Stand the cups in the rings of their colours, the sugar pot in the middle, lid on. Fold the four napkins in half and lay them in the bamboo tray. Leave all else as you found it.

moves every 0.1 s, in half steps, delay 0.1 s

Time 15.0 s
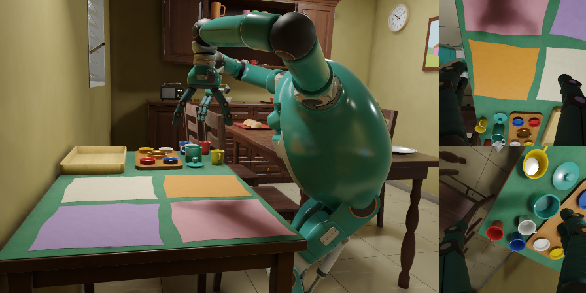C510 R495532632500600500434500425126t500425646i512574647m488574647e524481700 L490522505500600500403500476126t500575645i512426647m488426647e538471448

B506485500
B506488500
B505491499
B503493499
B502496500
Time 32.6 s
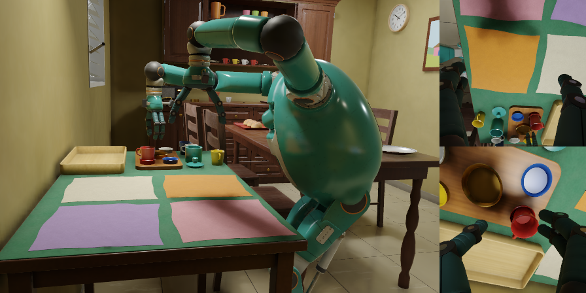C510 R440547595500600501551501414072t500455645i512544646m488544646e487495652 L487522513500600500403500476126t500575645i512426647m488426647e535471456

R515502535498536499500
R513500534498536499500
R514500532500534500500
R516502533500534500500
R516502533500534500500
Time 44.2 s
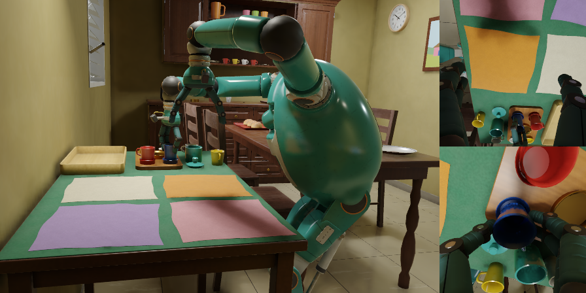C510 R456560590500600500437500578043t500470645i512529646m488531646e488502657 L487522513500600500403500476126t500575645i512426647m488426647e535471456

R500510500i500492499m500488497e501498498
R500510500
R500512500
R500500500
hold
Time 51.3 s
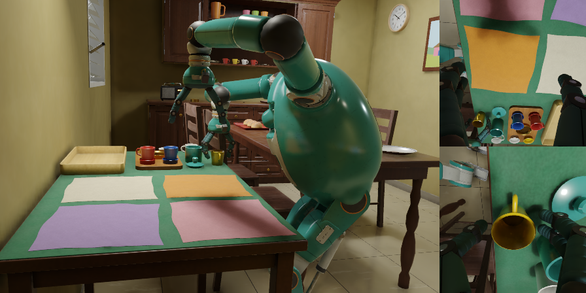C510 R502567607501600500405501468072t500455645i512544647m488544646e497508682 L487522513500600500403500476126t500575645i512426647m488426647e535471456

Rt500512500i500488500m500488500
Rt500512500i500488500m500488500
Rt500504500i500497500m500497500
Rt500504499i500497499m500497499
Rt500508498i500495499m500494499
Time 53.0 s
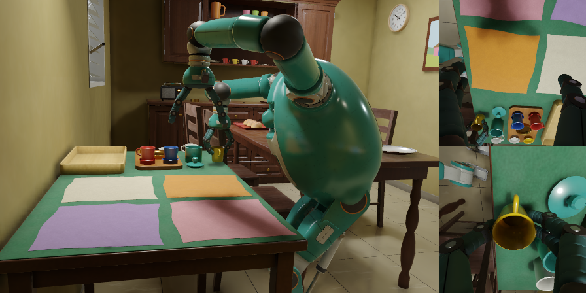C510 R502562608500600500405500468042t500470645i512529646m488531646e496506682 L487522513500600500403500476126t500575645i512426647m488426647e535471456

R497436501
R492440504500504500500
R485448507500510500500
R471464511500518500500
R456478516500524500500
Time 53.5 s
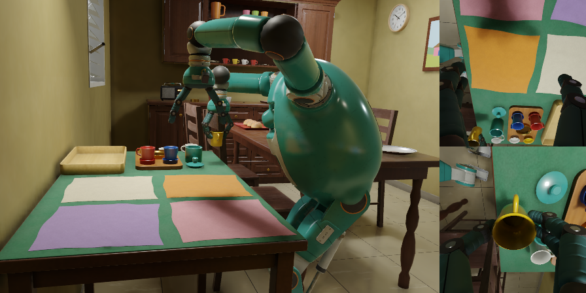C510 R500547609499600500404499473042t500470645i512529646m488531646e496495683 L487522513500600500403500476126t500575645i512426647m488426647e535471456

R446490521500528500500
R440498521500532500500
R437500523500534500500
R437500523500536500500
R437500523500536500500
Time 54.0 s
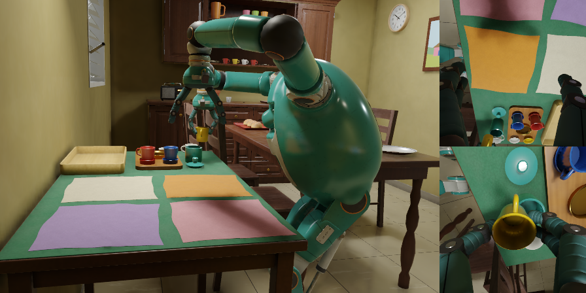C510 R484545614500600500400500502042t500470645i512529646m488531646e498494687 L487522513500600500403500476126t500575645i512426647m488426647e535471456

R437500523500534500500
R436500524499534502500
R436500524499534502500
R437498523499534502500e499492497
R438498521500534500500
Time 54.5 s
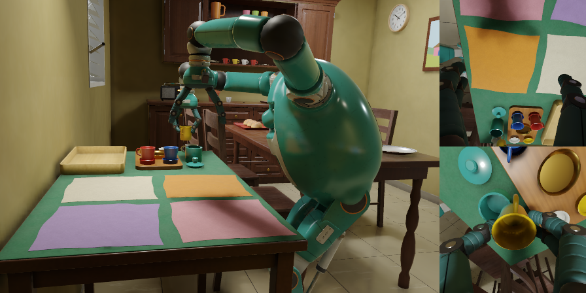C510 R466545621500600499406500534042t500470645i512529646m488531646e499494687 L487522513500600500403500476126t500575645i512426647m488426647e535471456

R437498523500534500500
R439500523500534500500
R440500521499534502500
R437500523501534503500
R437498523502534501500
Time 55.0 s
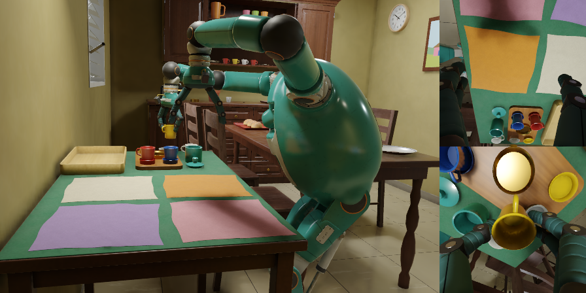C510 R449545627500600499422501563042t500470645i512529646m488531646e497493684 L487522513500600500403500476126t500575645i512426647m488426647e535471456

R438498521500534500500
R437500523499534502500
R437500523499534502500
R442504520500532500500
R449508518502528501500
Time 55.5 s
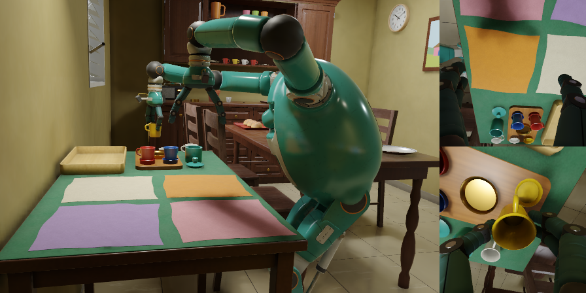C510 R432545633500600499446501584042t500470645i512529646m488531646e493494676 L487522514500600500403500476126t500575645i512426647m488426647e535471456

R459516513501522503500
R471520509499516502500
R485522505
R495518502
hold
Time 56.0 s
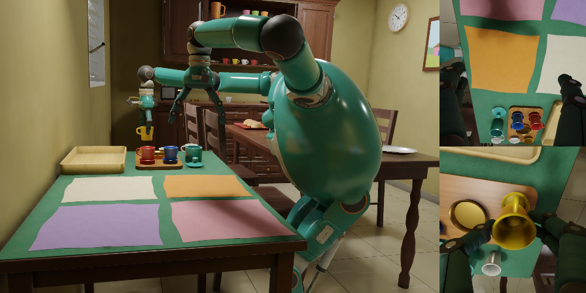C510 R423550636500600499460501591042t500470645i512529646m488531646e490496669 L487522514500600500403500476126t500575645i512426647m488426647e535471456

hold
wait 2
R500500500
R500504500
R498506499
R498510499
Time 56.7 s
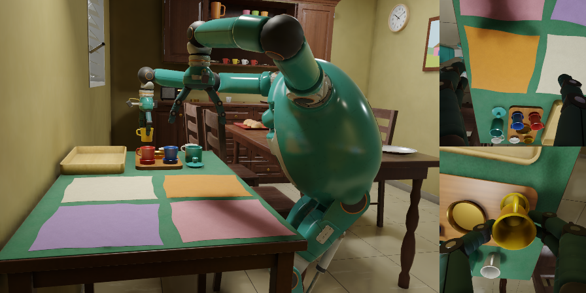C510 R423551636500600499459501591042t500470645i512529646m488531646e490496669 L487522513500600500403500476126t500575645i512426647m488426647e535471456

R497510501
R499512502502500501500e500498500
R499512502
R499510502
R498510499
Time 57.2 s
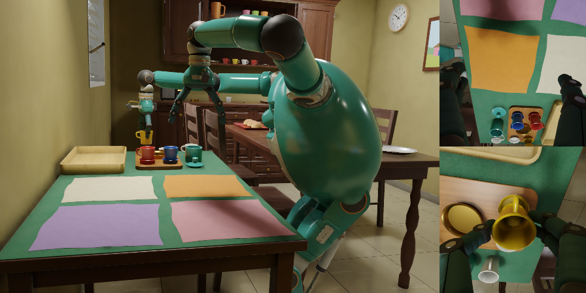C510 R423554636499600500460500591042t500470645i512529646m488531646e490497668 L487522513500600500403500476126t500575645i512426647m488426647e535471456

R498510499
R500512500
R500512500
R500512500
R500510500
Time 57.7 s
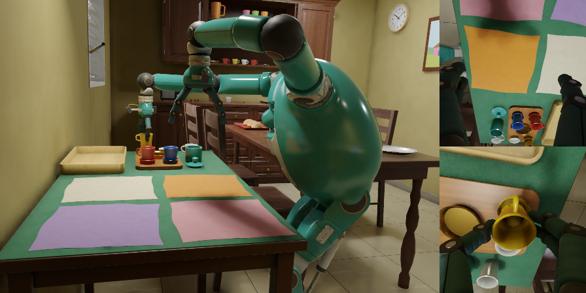C510 R423557636499600500459500591042t500470645i512529646m488531646e490498668 L487522513500600500403500476126t500575645i512426647m488426647e535471456

R500510500
R500510500
R500512500
R500512500
R500510500
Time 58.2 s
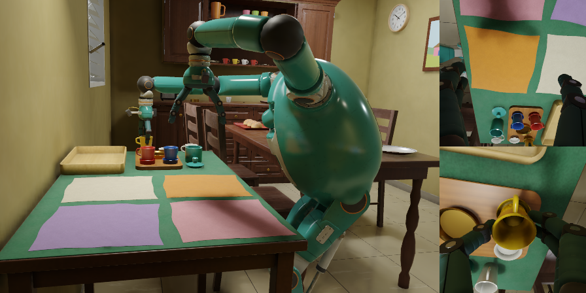C510 R423560636499600500459500591042t500470645i512529646m488531646e490500668 L487522513500600500403500476126t500575645i512426647m488426647e535471456

R500510500
R500512500
R500512500
R500500500
hold
hold
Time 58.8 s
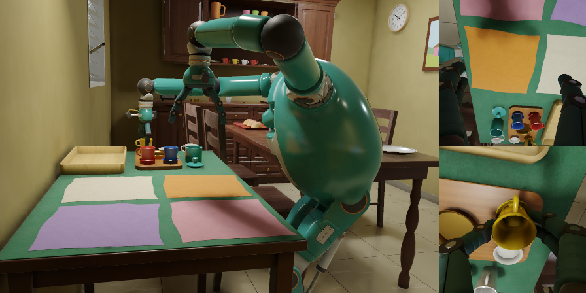C510 R423563636499600500459500591042t500470645i512528646m488531646e490502668 L487522513500600500403500476126t500575645i512426647m488426647e535471456

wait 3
Rt500511497
Rt500505499i500496499m500494499
Rt500499500i500501500m500501500
Rt500499500i500502500m500502500
Rt500498500i500503500m500503500
Rt500497500i500504500m500504500
Rt500491500i500509500m500508500
Rt500490500i500510500m500508500
Rt500492500
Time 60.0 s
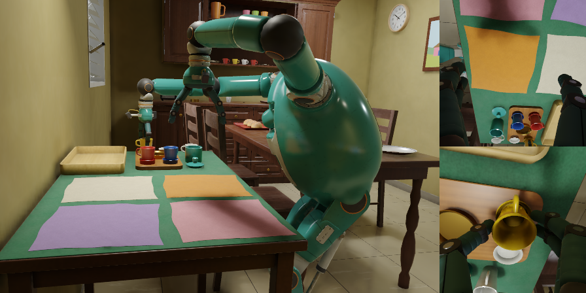C510 R423563636499600500460500591053t500465645i512534646m488536646e490502668 L487522513500600500403500476126t500575645i512426647m488426647e535471456

Ri500505500
hold
hold
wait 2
R500492500
R500482500
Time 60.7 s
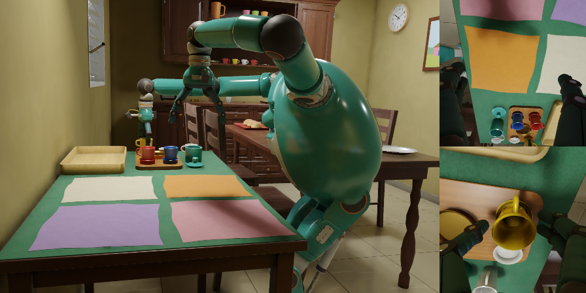C510 R423563636499600500460500591068t500457645i512542646m488542646e490502668 L487522513500600500403500476126t500575645i512426647m488426647e535471456

R500466500
R502456501501500498500
R510452501501498498500
R521456501500496500500
R538468501500492500500
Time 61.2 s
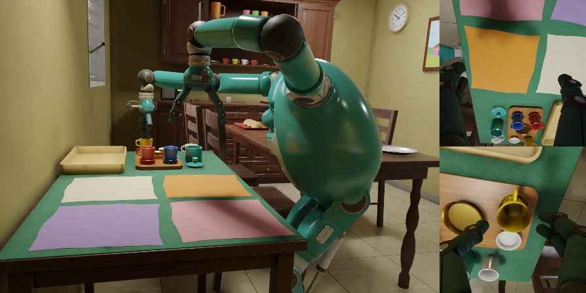C510 R423553636500600500459500591068t500457645i512542646m488542646e490497669 L487522513500600500403500476126t500575645i512426647m488426647e535471456

R551482501500488500500
R561494502499484497500
R567500502499484497500e527496556
R569502503500484500500
R569502503500484500500
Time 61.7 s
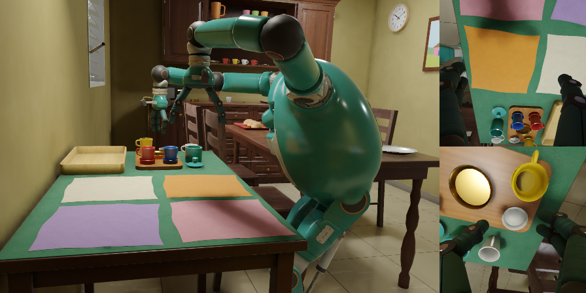C510 R440549637500600500447500585068t500457645i512542646m488542646e496495682 L487522513500600500403500476126t500575645i512426647m488426647e535471456

R570502501499482497500
R570504501499482497500
R568502500500484500500
R567502502501484498500
R565504502501484498500
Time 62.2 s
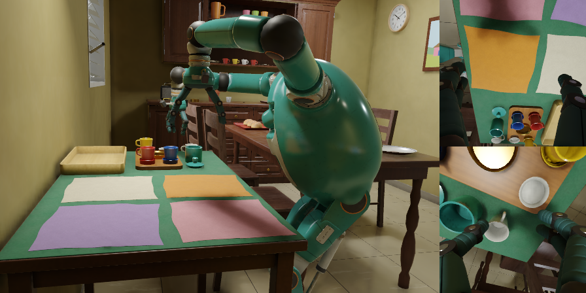C510 R459549637499600500434499576068t500457645i512542646m488542646e504495695 L487522513500600500403500476126t500575645i512426647m488426647e535471456

R561510502499484497500
R546516501498488499500e519496519
R532520500500492500500
R517518500
R508516501
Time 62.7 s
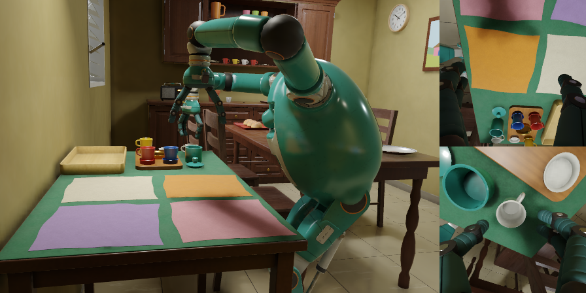C510 R472553637500600500426500568068t500457645i512542646m488542646e509495701 L487522513500600500403500476126t500575645i512426647m488426647e535471456

R502510501
hold
hold
hold
R500502500500498500500
R500506500
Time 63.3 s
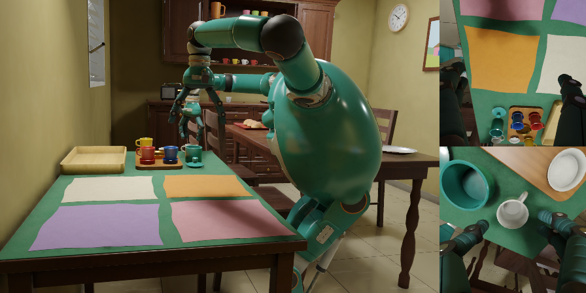C510 R472555637500600500426500568068t500457645i512542646m488542646e510496701 L487522513500600500403500476126t500575645i512426647m488426647e535471456

R501514498500498500500
R501520498500498500500
R498524499500496500500
R498526499500496500500
R500528500500496500500
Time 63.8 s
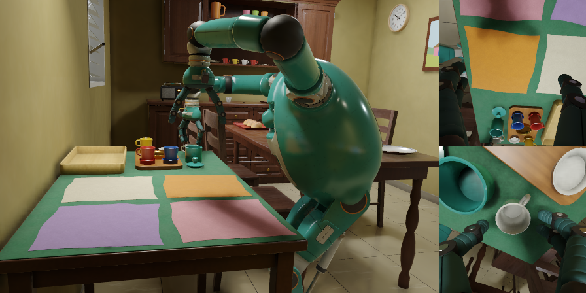C510 R472559637500600500425500566068t500457645i512542646m488542646e510498701 L487522513500600500403500476126t500575645i512426647m488426647e535471456

R500530500500496500500
R501526498
R501522498500496500500
R500514500
R500510500
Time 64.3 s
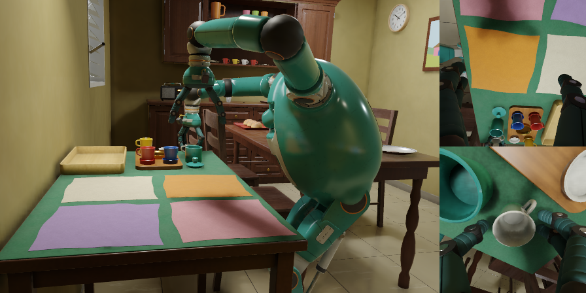C510 R472566637500600500422500563068t500457645i512542646m488542646e509502701 L487522513500600500403500476126t500575645i512426647m488426647e535471456

hold
hold
Rt500504500i500496500m500496500
Rt500512500i500488500m500488500
Rt500512500i500488500m500488500
Rt500512500i500488500m500488500
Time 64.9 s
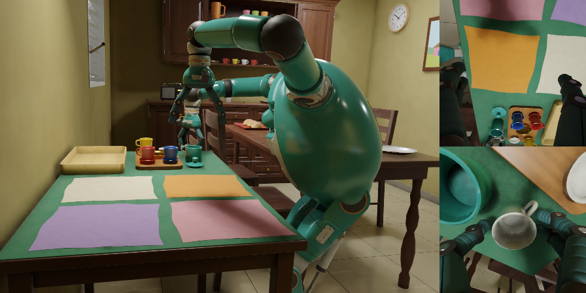C510 R472567637500600500422500563059t500461645i512538646m488538646e510502701 L487522513500600500403500476126t500575645i512426647m488426647e535471456

Rt500501500i500499500m500499500
Rt500503499i500499500m500497499
Rt500509498i500496499m500493498
Rt500512497i500493498m500491498
Rm500491498
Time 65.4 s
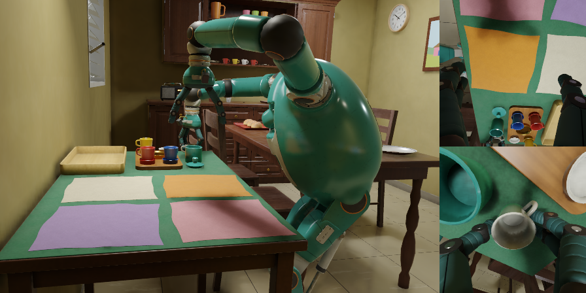C510 R472567637500600500422500563044t500469645i512530646m488531646e510502701 L487522513500600500403500476126t500575645i512426647m488426647e535471456

Rt500513497i500491499m500488498
hold
hold
R500492500m500488498
R500482500
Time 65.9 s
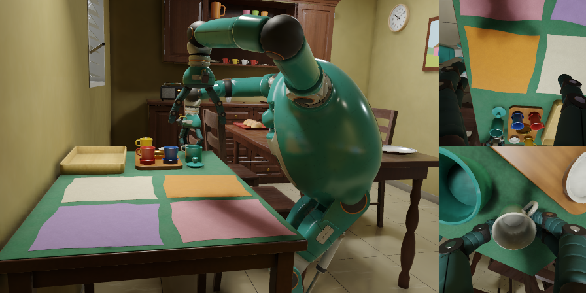C510 R472567637500600500422500563043t500470645i512529646m488531646e510502701 L487522513500600500403500476126t500575645i512426647m488426647e535471456

R500466500
R499454502
R499444502500502500500
R497440501500504500500
R491450501500508500500
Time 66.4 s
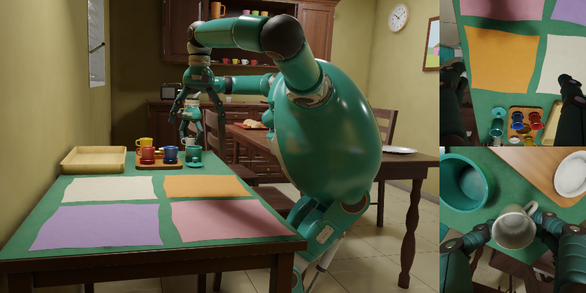C510 R472557637500600500423500563043t500470645i512529647m488531647e510498701 L487522513500600500403500476126t500575645i512426647m488426647e535471456

R484462503500516500500
R480478504500524500500
R475490504500530500500e493490491
R471496505500532500500
R469498504499534502500
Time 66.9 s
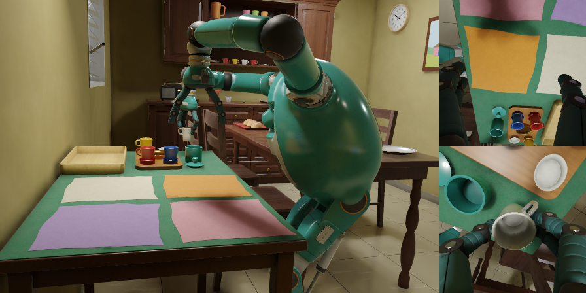C510 R468548638500600500435500576043t500470645i512529647m488531647e508494700 L487522513500600500403500476126t500575645i512426647m488426647e535471456

R469500504499534502500
R469500504500534500500
R469500504500536500500
R469500504500536500500
R469500504499534502500
